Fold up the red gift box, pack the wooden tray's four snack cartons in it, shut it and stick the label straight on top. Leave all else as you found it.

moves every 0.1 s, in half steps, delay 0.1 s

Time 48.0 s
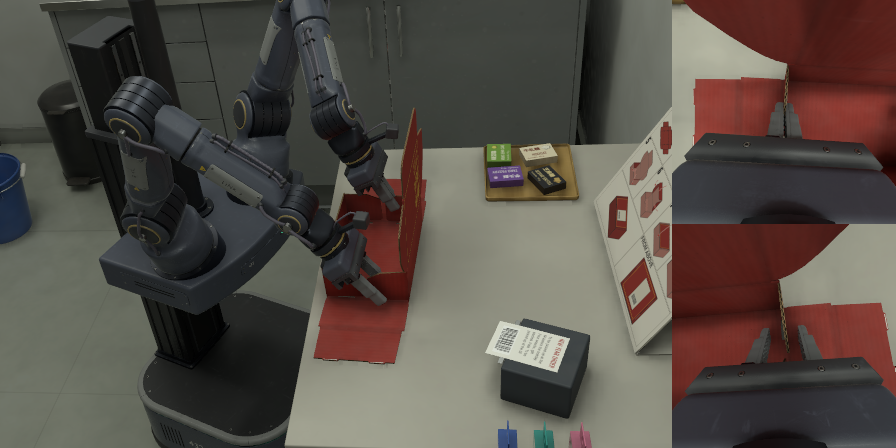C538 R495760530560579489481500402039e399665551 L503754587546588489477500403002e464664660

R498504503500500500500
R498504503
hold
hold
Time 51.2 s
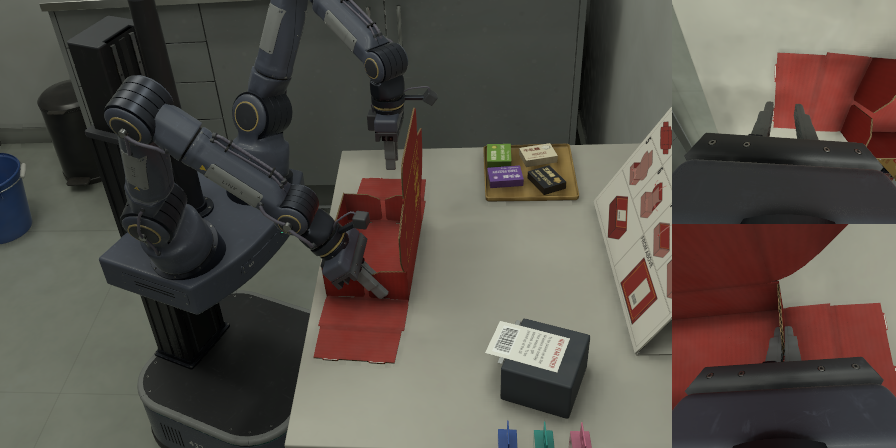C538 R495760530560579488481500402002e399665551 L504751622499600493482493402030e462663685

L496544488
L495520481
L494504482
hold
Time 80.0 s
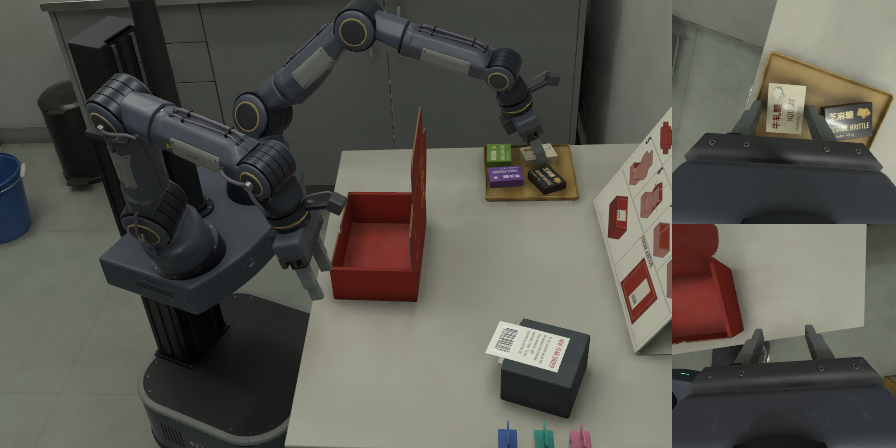C538 R470727503525597495481500402060e392664551 L584759633535593504512500401064e492685657

hold
hold
L500500500500500500497
hold
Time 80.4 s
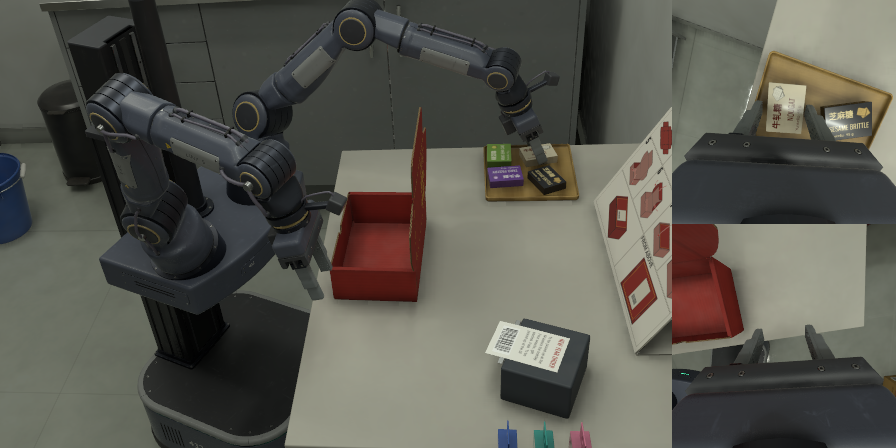C538 R470727503525597495481500402060e392664551 L584759633536593504512499401061e492684657

L497498501500500500497
hold
L497498501500500500497
hold
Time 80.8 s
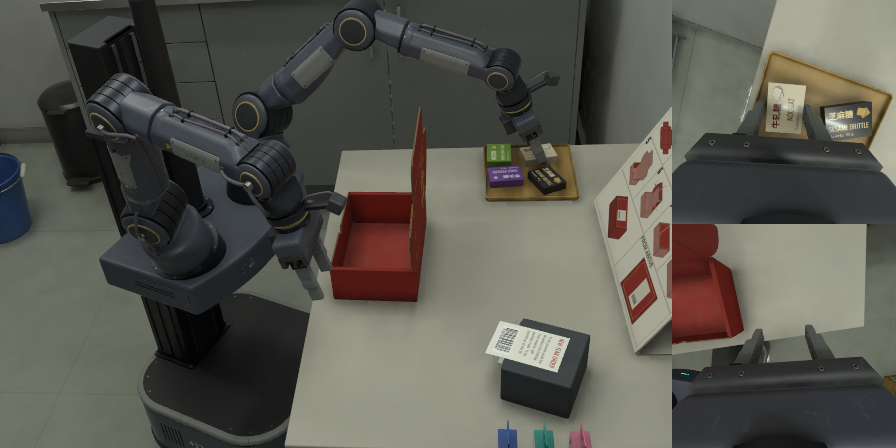C538 R470727503525597495481500402060e392664551 L584759633536593504512500401055e492684657

L499500502500500500497
L499498502
L499494502
L499476502
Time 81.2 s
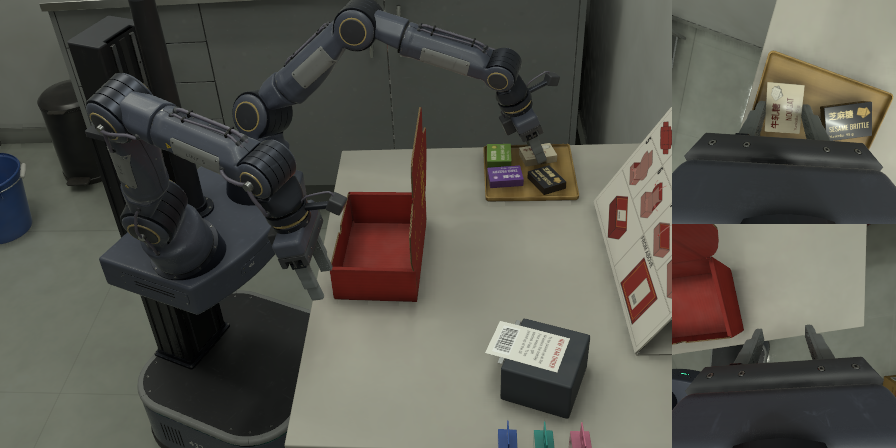C538 R470727503525597495481500402060e392664551 L584760633536593504512500401051e492684657

L500456500
L498448499500500500497
L497456501
L499472502
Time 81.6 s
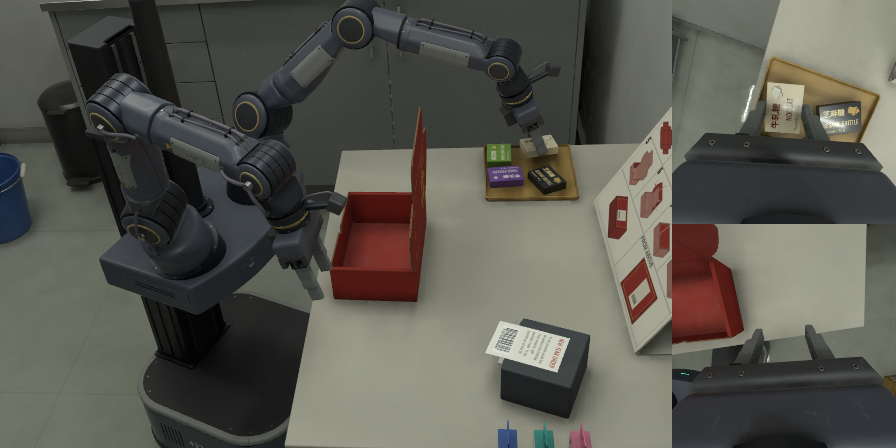C538 R470727503525597495481500402060e392664551 L584753633536593504512500401050e491683657

L499488502
hold
hold
L487472499
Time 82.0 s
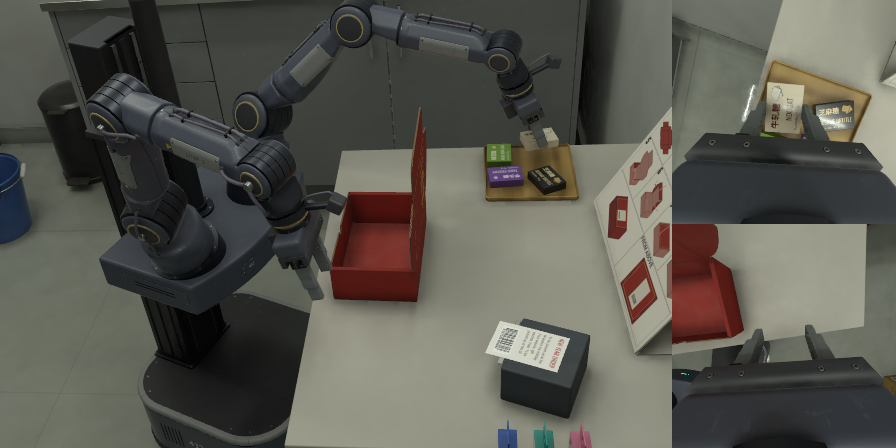C538 R470727503525597495481500402060e392664551 L584750633535593504512500401050e491683657

L476446497
L462438493
L451450492500502500500
L433468488500504500500
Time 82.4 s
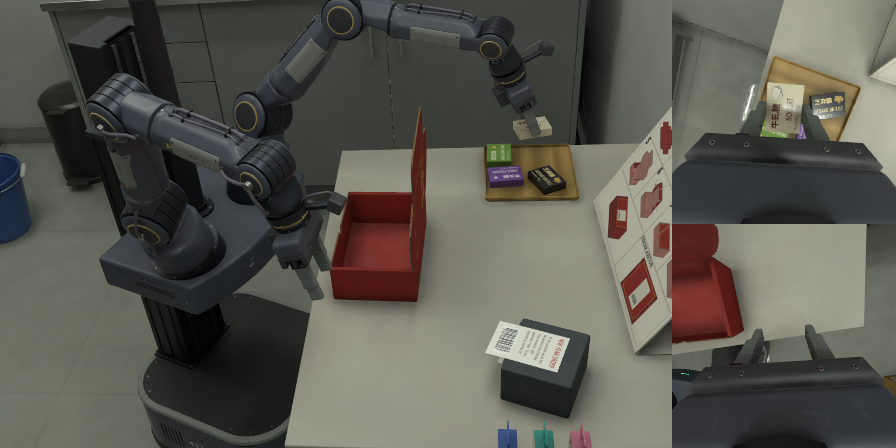C538 R470727503525597495481500402060e392664551 L579741632536593504512500401050e487679659

L412478487500506500500
L394488485500506500500
L388494484500506500500
L382498483500508500500
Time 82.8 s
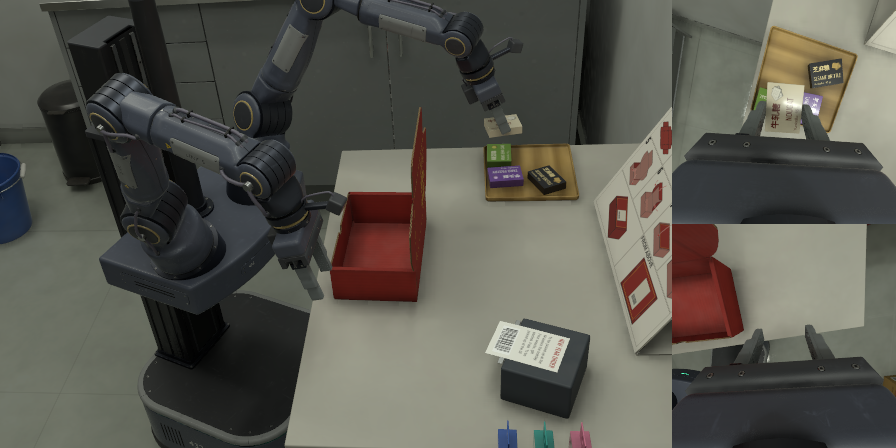C538 R470727503525597495481500402060e392664551 L561737629536593502508500400050e474669664

L382498483500508500500
L384498484499508502500
L380498482501508503500
L382498483502506501500
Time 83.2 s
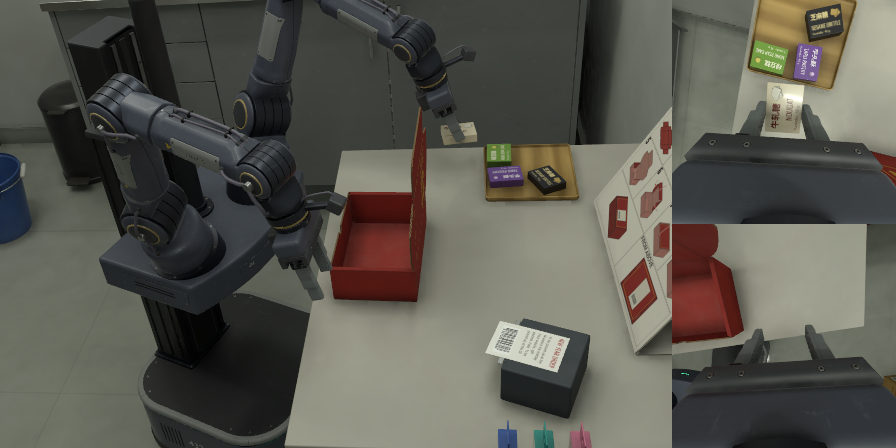C538 R470727503525597495481500402060e392664551 L537737625536593500502499400050e460661673

L382498483500506500500
L389498482499506502500
L400498477499508502500
L420498466
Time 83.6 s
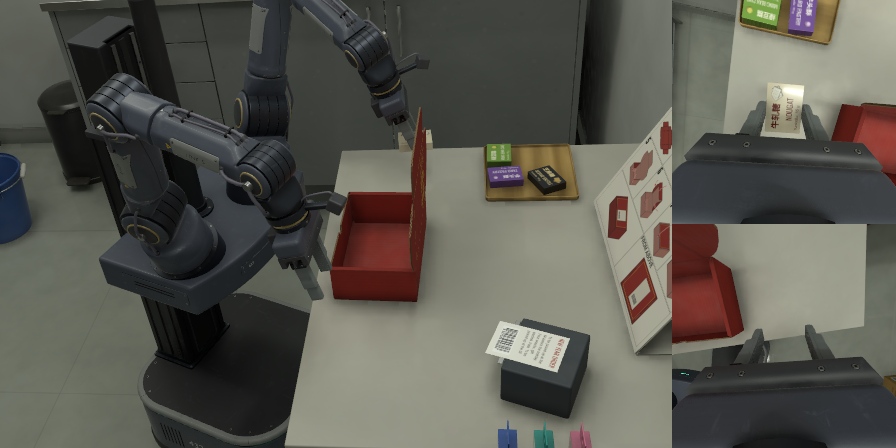C538 R470727503525597495481500402060e392664551 L514737621536593499498499400050e451659683

L439498454502504501500
L460500434502504501500
L475500417500506500500
L484500399499506502500
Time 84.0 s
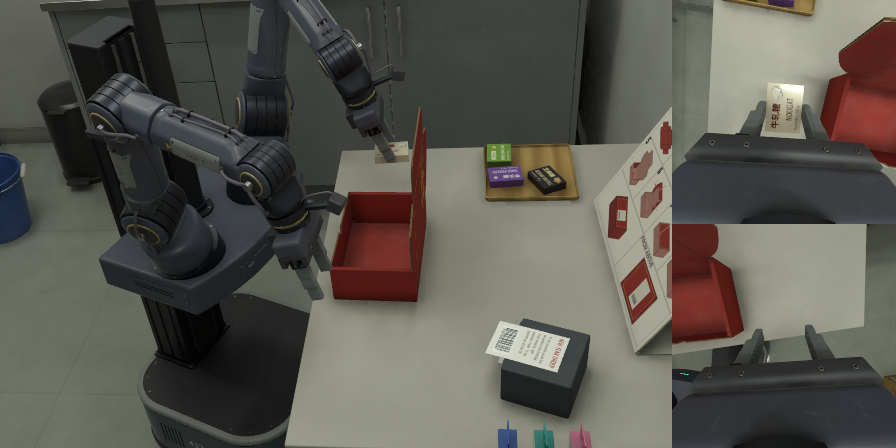C538 R470727503525597495481500402060e392664551 L503737610536593498494500400050e450659681

L489498391499506502500
L490498384
L490498382498504499500
L488498383498506499500
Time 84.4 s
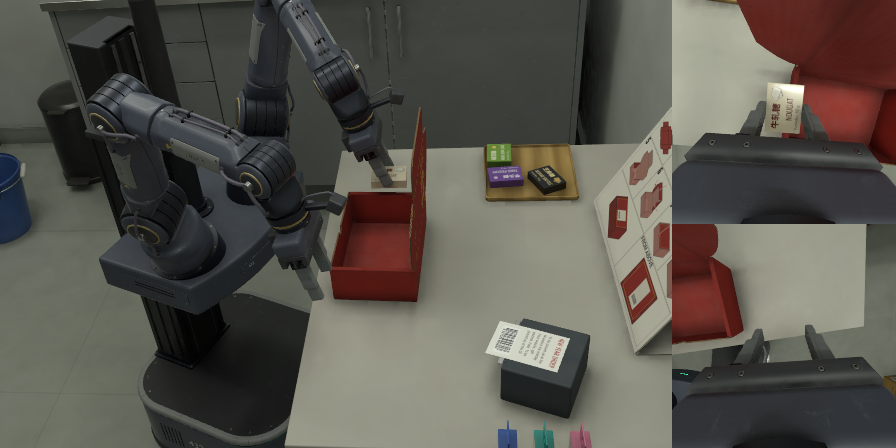C538 R470727503525597495481500402060e392664551 L501737587535594497491500400050e453660662

L491498387498506499500
R499498502 L491498383498506499500
L492500385498506499500
L491506399
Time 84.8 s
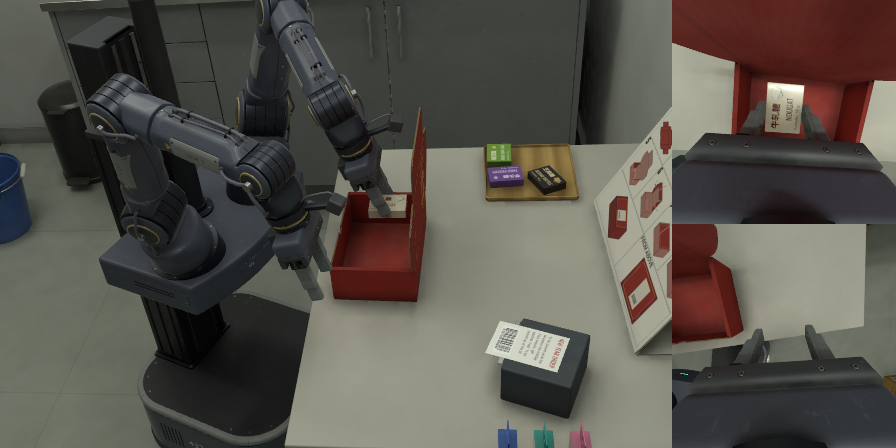C538 R470727502525597495481500402060e392664551 L499737563535593495487500401050e455665642

L493512414500504500500
L499524439
L507538462498502499500
L512556484
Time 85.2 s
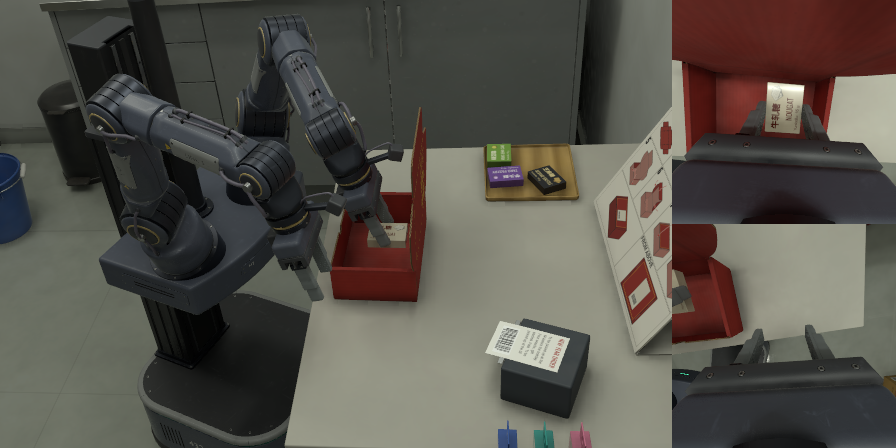C538 R470727502525597495481500402060e392664551 L498741547535594495485501401050e455675626

L515566498
L511562504
L509552505
L504544505
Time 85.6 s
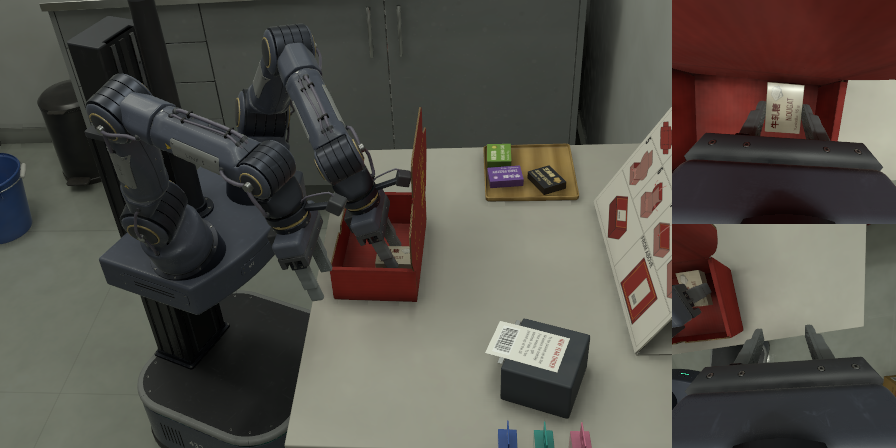C538 R470727502525597495481500402060e392664551 L501753546535593494485500401050e457678622

L501538505500500500510
L498522503
hold
hold
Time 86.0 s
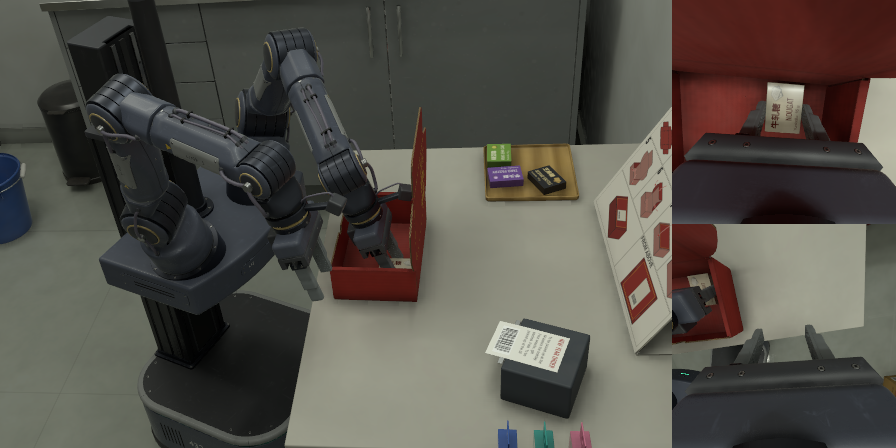C538 R470727502525597495481500402060e392664551 L501760546535593494485500401050e458680620

L499498502
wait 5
L501498503
hold
hold
hold
L492468505
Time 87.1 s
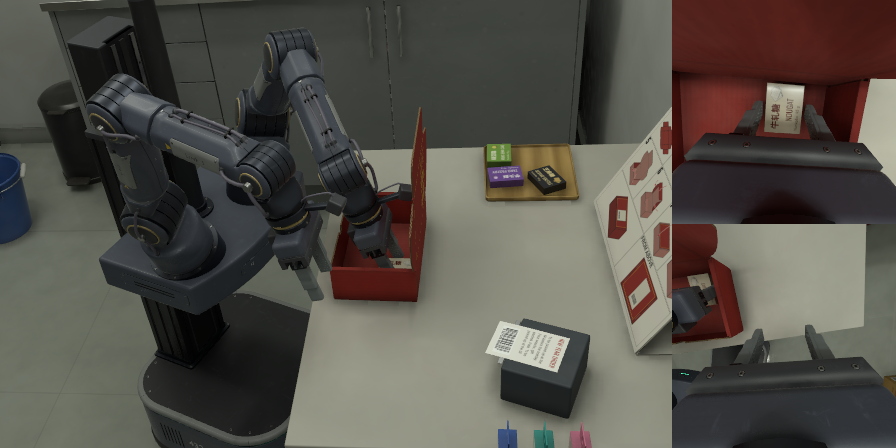C538 R470727502525597495481500402060e392664551 L501760546535593494485500401060e458680620

L485436505
L480416509
L484420516
L489432526
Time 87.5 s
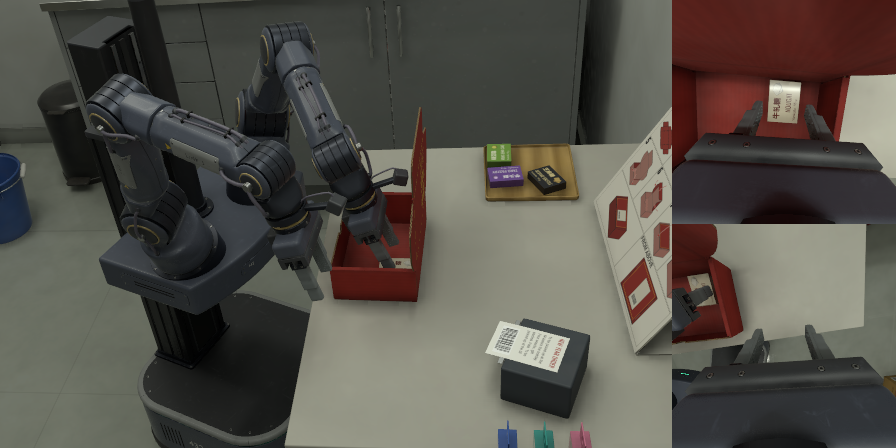C538 R470727502525597495481500402060e392664551 L499750547535593494485500401060e456677623

L492448540
L498468562
L504480579500498500500
L507490597
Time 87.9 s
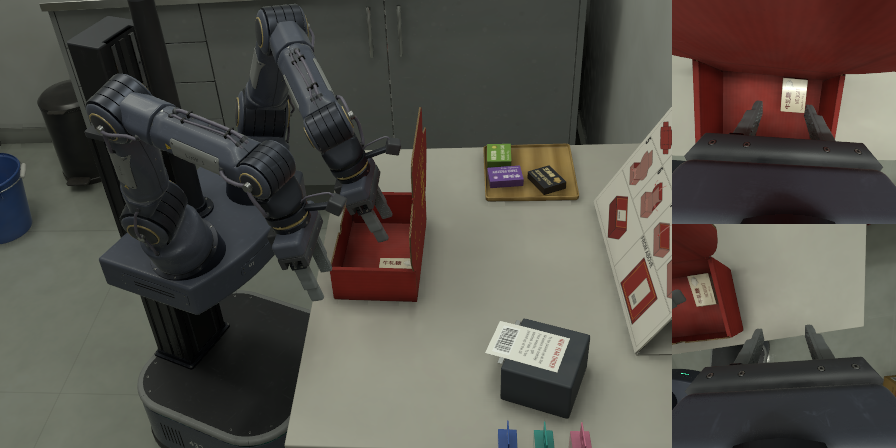C538 R470727502525597495481500402060e392664551 L497739554535593494485500401060e454670632

L508494607500498500500
L511498614
L510498616500496500500
L510498616
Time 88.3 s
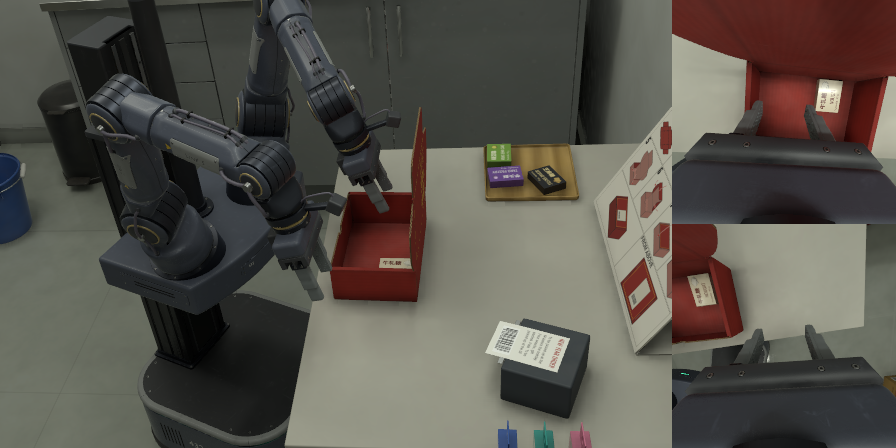C538 R470727502525597495481500402060e392664551 L499738575536593494486499401060e453662650

L508498615
L510498616502498501500
L511498614
L515498603502496501500
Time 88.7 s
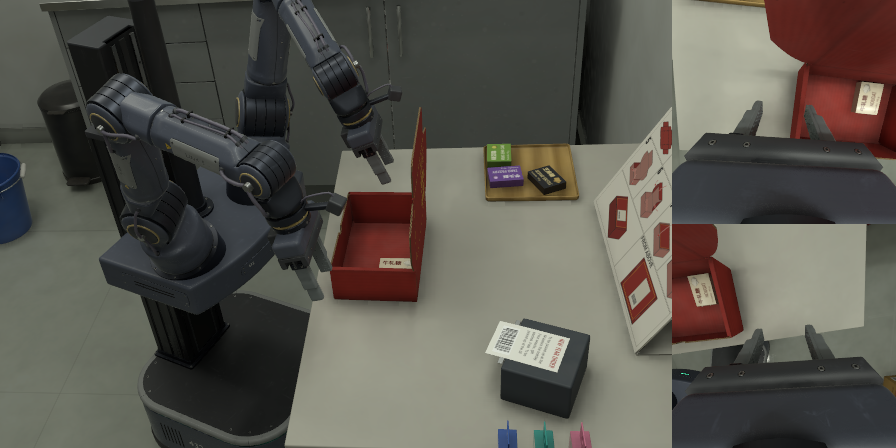C538 R470727502525597495481500402060e392664551 L501738598536593495487499401060e451659670

L521498590
L530498570
L543498552500498500500
L562498533501496498500
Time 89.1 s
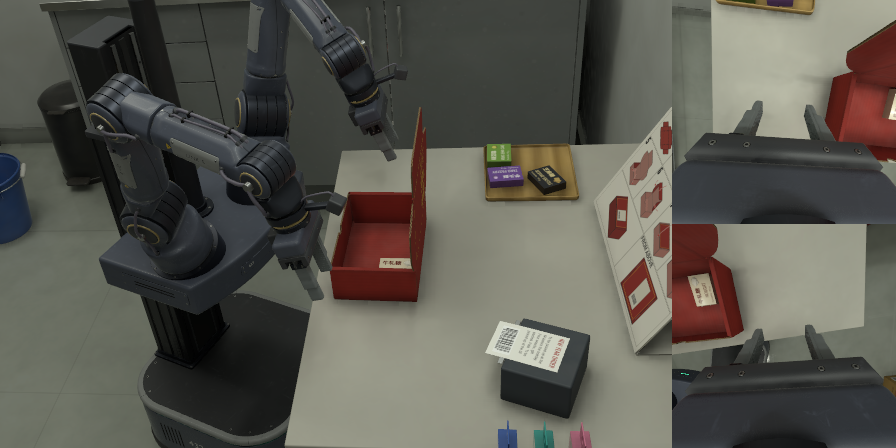C538 R470727503525597495481500402060e392664551 L506738617535593495489499401060e449659685

L577498519
L595498506500496500500
L606500498500496500500
L610500492500496500500
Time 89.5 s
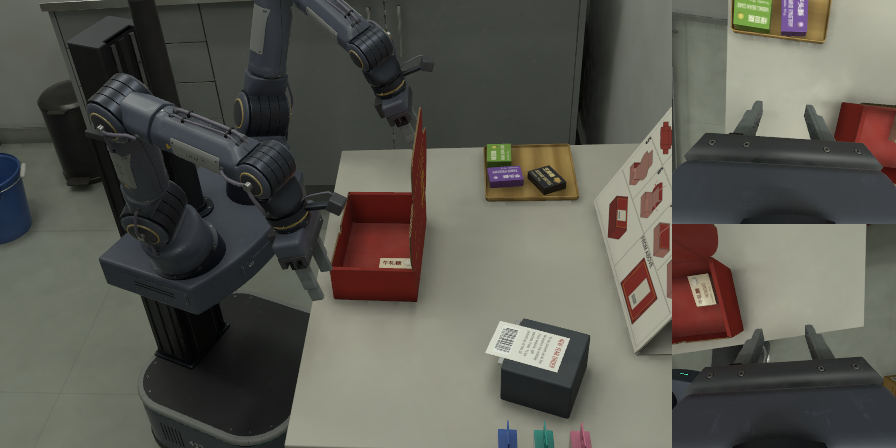C538 R470727503525597495481500402060e392664551 L521737621535593497491500400060e453660681

L610500484499496497500
L603502480499494497500
L598508477499492497503
L587528480500494500500
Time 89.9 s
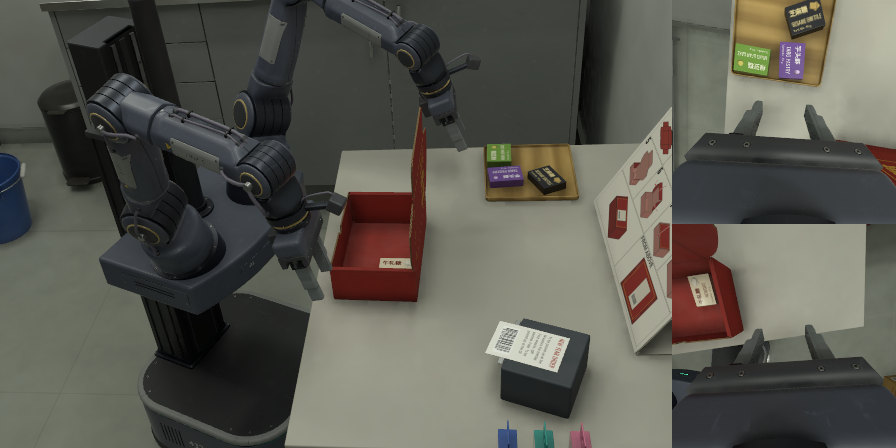C538 R470727503525597495481500402060e392664551 L543738618536593498495500400060e464663667

L576546483500496500500
L563552489
L547544496
L526526499
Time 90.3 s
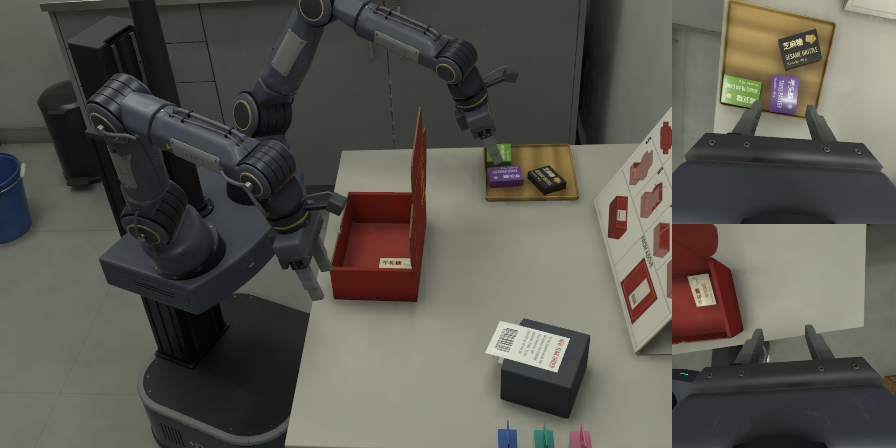C538 R470727502525597495481500402060e392664551 L560746615535594500498500400063e476671657

hold
hold
hold
hold
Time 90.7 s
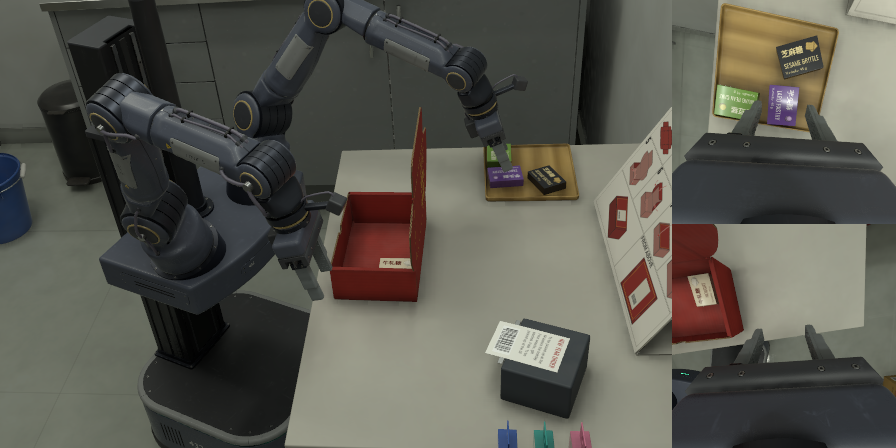C538 R470727503525597495481500402060e392664551 L563749614535593499498500400063e479673655

hold
L499516502
L498532503
L500538504
L499530502
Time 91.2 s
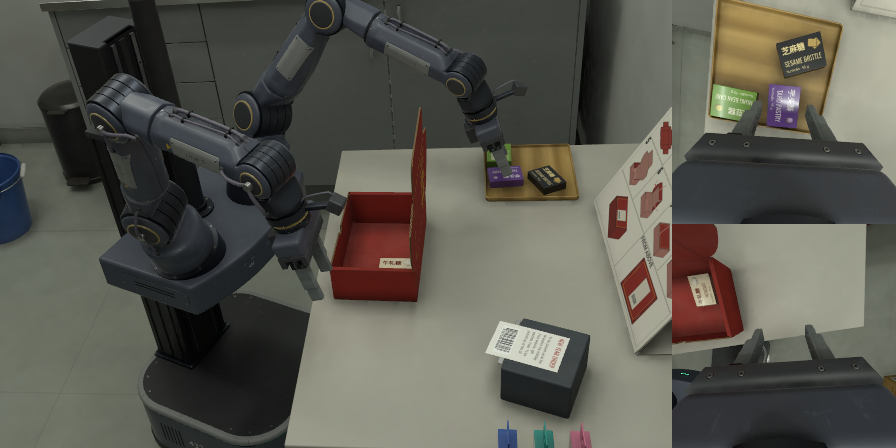C538 R470727503525597495481500402060e392664551 L563754615536593499498500400063e479674655

L497528501
L497526501
L499516502
hold
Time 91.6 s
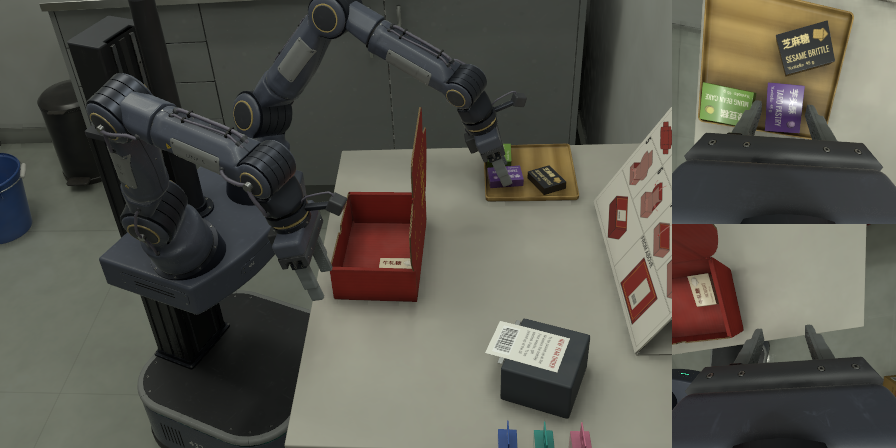C538 R470727503525597495481500402060e392664551 L563759615536593499498500400063e481675654

hold
L497498501500500500497
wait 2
L499498502
L499498502498500499497
